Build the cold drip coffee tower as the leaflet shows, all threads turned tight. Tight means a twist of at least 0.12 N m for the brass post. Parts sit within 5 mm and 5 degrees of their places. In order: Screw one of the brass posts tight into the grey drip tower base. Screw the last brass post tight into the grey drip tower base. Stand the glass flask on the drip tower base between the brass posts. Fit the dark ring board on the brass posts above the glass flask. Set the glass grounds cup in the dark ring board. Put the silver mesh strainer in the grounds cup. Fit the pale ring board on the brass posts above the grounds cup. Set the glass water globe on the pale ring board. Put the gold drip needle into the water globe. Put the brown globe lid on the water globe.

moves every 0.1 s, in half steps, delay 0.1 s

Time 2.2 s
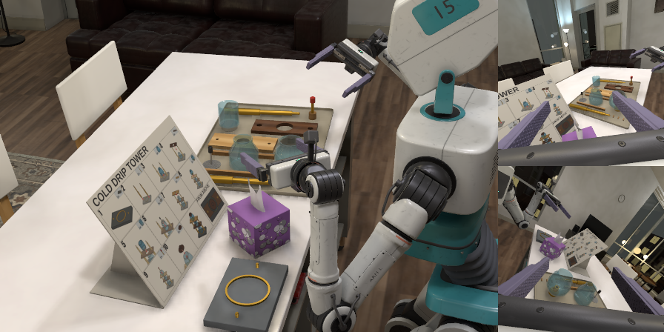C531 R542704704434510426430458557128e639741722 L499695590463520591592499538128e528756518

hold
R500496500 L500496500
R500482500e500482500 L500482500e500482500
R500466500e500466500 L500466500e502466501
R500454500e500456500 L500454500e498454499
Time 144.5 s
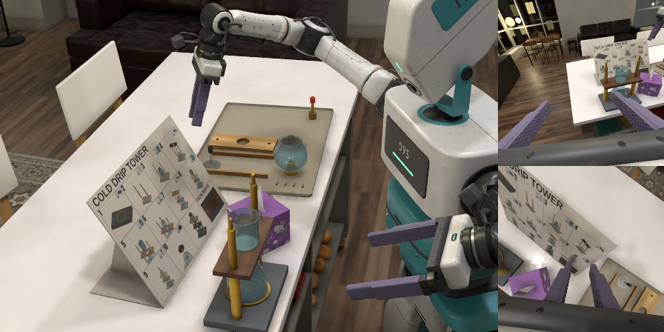C531 R452697632473596494478499597035e529659674 L532679465416542534537500593128e607723435

R515554590495508507500
R515554590495510507500
R515556589496510509500
R517556589498510510500
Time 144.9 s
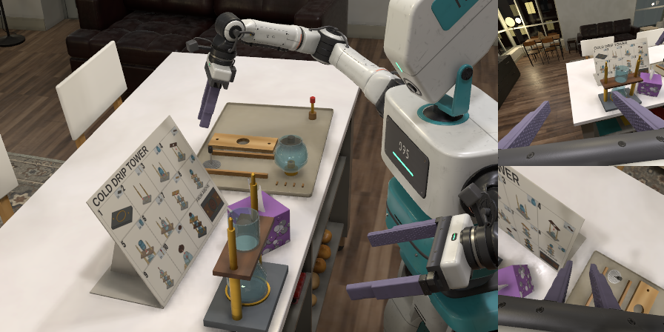C531 R455710655467594492484503599035e541671686 L532679465416542534537500593128e607723435

R519554590501512509500
R519554590502512510500
R518554592502512512500
R516554587502512512500
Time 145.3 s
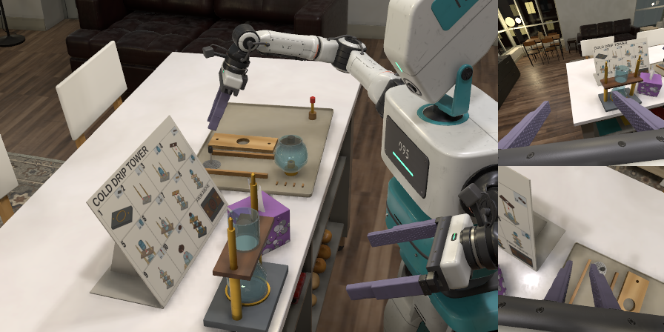C531 R459722675459591495493502600035e556680692 L532679465416542534537500593128e607723435

R514554577502512510500
R508552555504510506500e533520503
R499546530e513512501
R494532510e504506500
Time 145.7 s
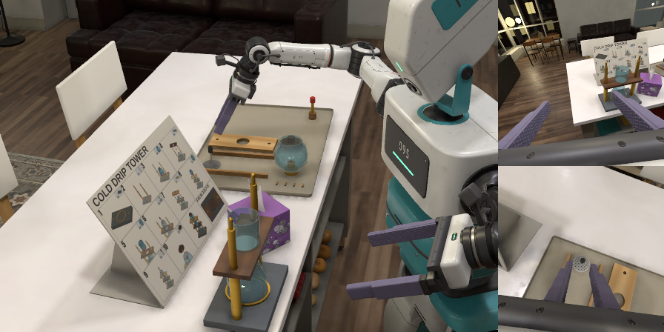C531 R462734690453589500500500600035e567686694 L532679465416542534537500593128e607723435

R497516501500500500500
hold
hold
hold
R490520502
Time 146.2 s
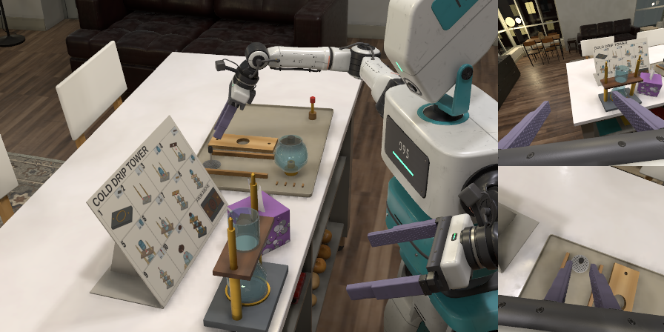C531 R461737690453588500500500600035e567687694 L532679465416542534537500593128e607723435

R480540502
R475550503
R475548503
R478540502
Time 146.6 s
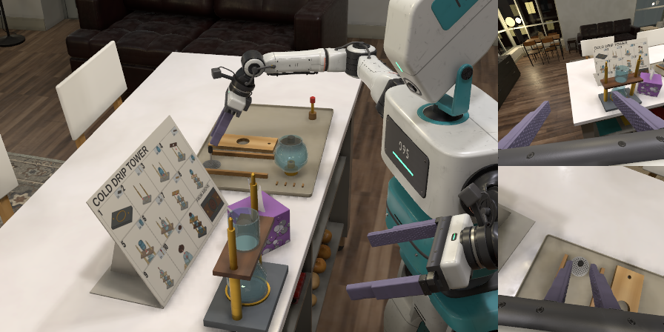C531 R458743691453589500500500600035e564685694 L532679465416542534537500593128e607723435

R483532499
R492518499
hold
hold
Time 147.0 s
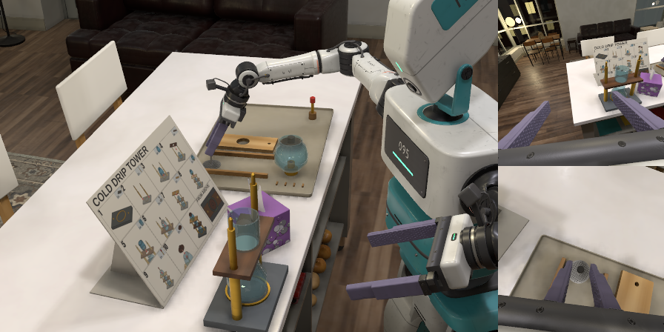C531 R454751691454589500500500600035e560684693 L532679465416542534537500593128e607723435

R500500500500500500464
hold
hold
hold
hold
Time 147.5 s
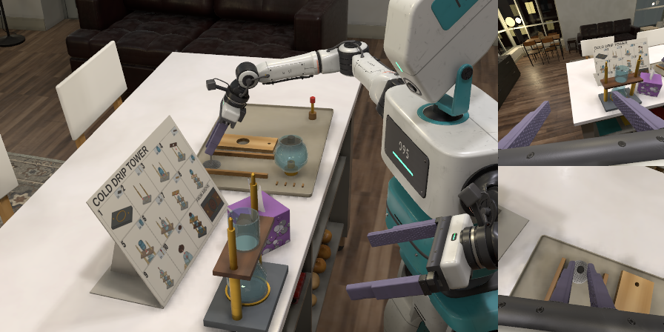C531 R454752691453589500500500600015e560684693 L532679465416542534537500593128e607723435

hold
R500498500
R500484500
R500468500
R500458500
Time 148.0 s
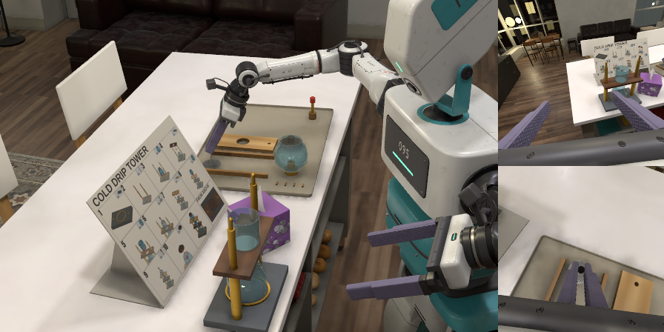C531 R454750691453588500500500600012e560684693 L532679465416542534537500593128e607723435

R500454500
R500460500
R500470500
R500484500
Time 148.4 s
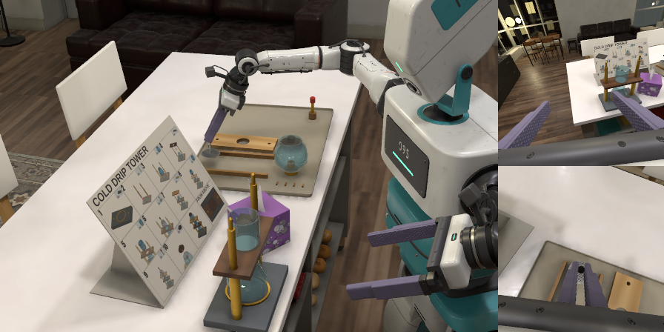C531 R454741691454589500500500600012e560683693 L532679465416542534537500593128e607723435

hold
hold
R486484492499502502500
R470464483499504502500
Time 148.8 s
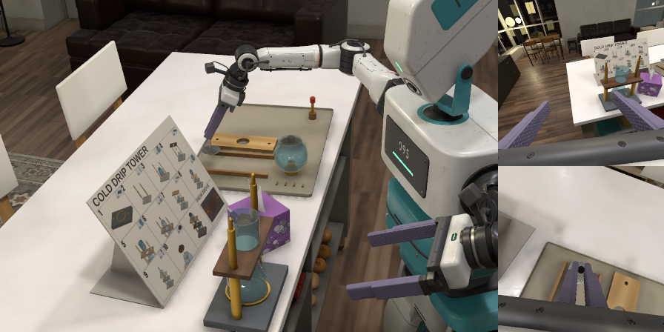C531 R454739691453589500500500600012e560683693 L532679465416542534537500593128e607723435

R457446474500506500500
R448436468501508498500
R442428461503508499500
R441424459502508501500e435456469
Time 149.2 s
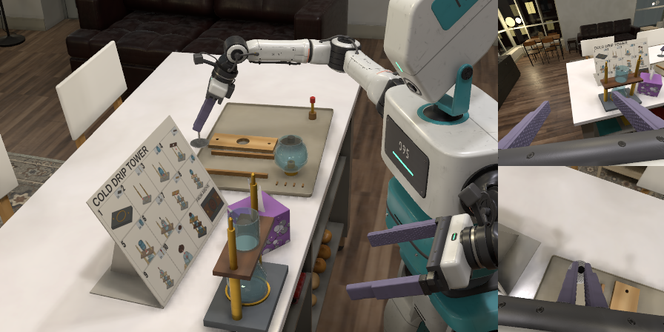C531 R445728685453588502505500600012e551679691 L532679465416542534537500593128e607723435

R444424453501508503500e436454465
R445424449499508502500e437454459
R447428444500506500500e437456453
R452430439502506501500e443452449
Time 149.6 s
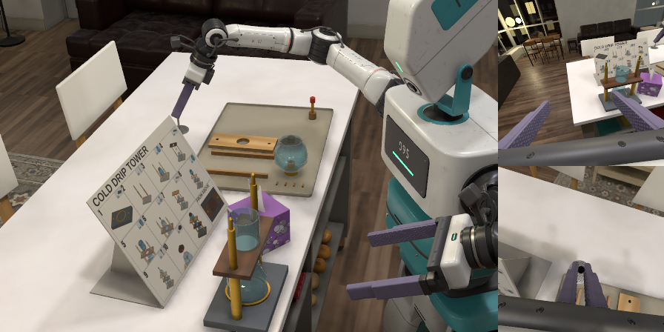C531 R433711675454588505511500599012e536669683 L532679465416542534537500593128e607723435

R458432433502506501500
R462430430499504502500
R466434425499504502500
R469438422
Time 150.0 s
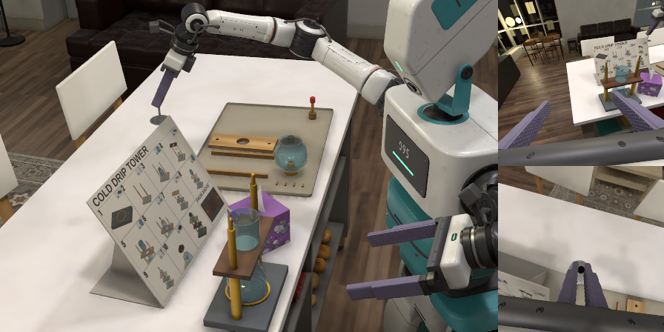C531 R423696660454588507515500599012e525659670 L532679465416542534537500593128e607723435

R473438418500502500500
R479440414500502500500
R487444410
R492448408
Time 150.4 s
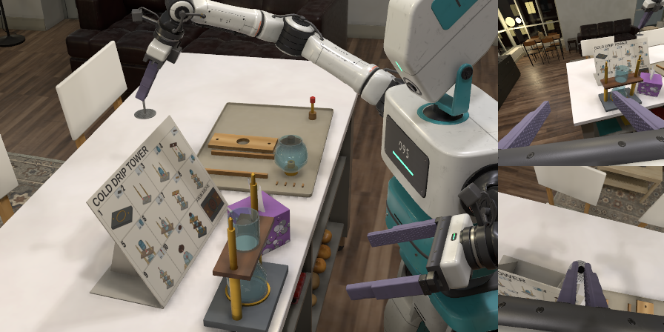C531 R417682642454588508517500599012e516650654 L532679465416542534537500593128e607723435

R500452407
R505456405500498500500
R512460403500496500500
R519464402500494500500
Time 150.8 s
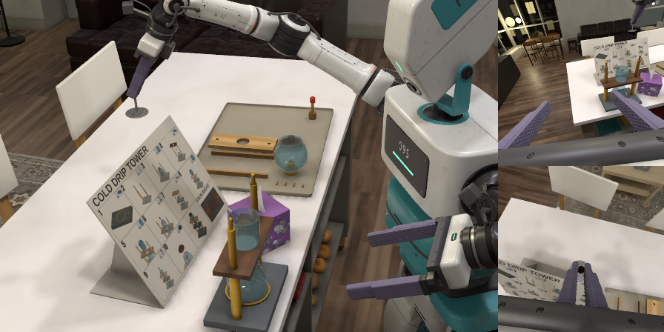C531 R417672622454588508516500599012e512644639 L532679465416542534537500593128e607723435

R525468402500494500500
R532472403500494500500
R540480404500492500500
R546486404500490500500
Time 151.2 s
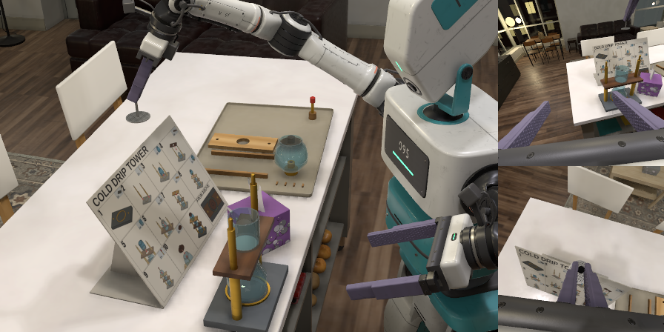C531 R423664600454588506512499599012e512640628 L532679465416542534537500593128e607723435

R552492407498488499500e511480483
R556498411498488499500
R563506416500488500500
R568512420501486498500
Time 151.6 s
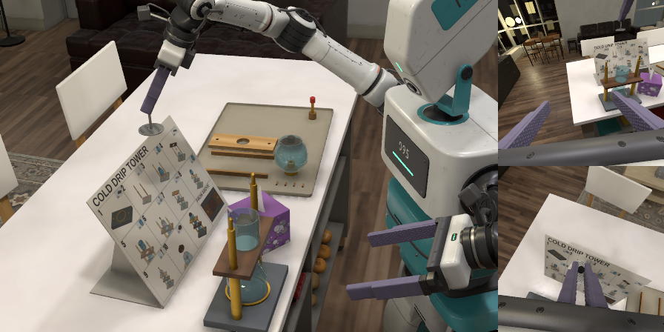C531 R434662579453588502504500600012e515636624 L532679465416542534537500593128e607723435

R571518423499484497500
R575524427498484499500
R578532432498484499500
R579538440501482498500
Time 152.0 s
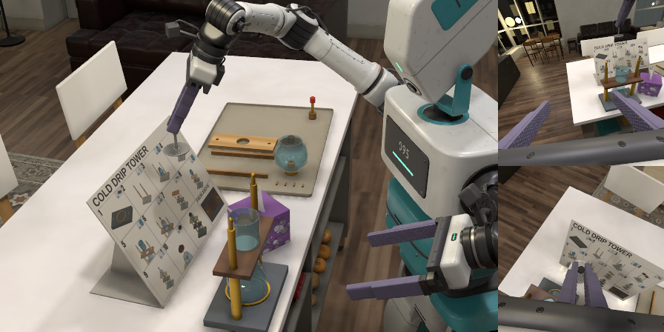C531 R450666562453588497493499600012e516634625 L532679465416542534537500593128e607723435

R581544445501480498500
R582548449499480497500
R578552457499482497500
R574554463501482498500
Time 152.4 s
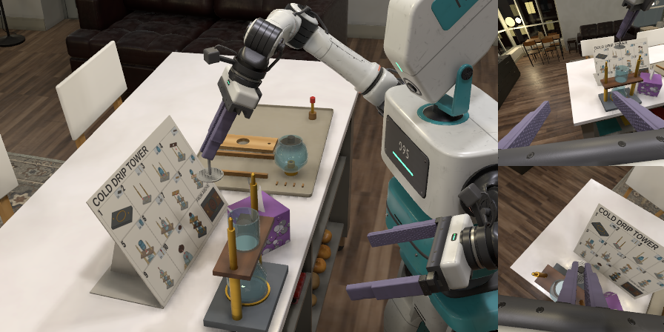C531 R468676549454588491479499598012e515635626 L532679465416542534537500593128e607723435

R559556472500484500500
R541554480498490499500
R522550489499494497500e495508502
R510542496
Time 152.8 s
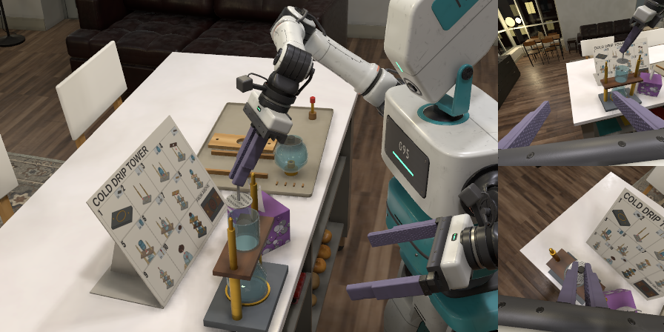C531 R481688543455588485468500595012e514637627 L532679465416542534537500593128e607723435

R503524499
hold
hold
hold
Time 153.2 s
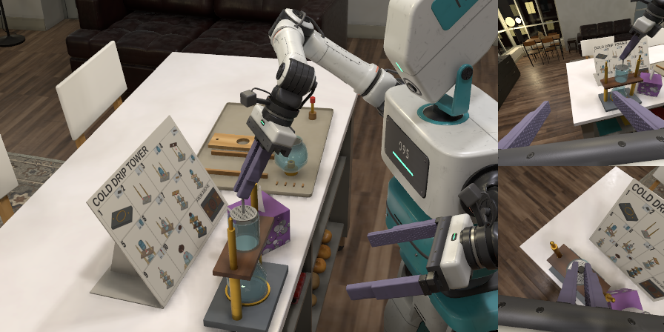C531 R482694542456588485467500594012e513638628 L532679465416542534537500593128e607723435

R500508500
R500518500
R500528500
R500534500
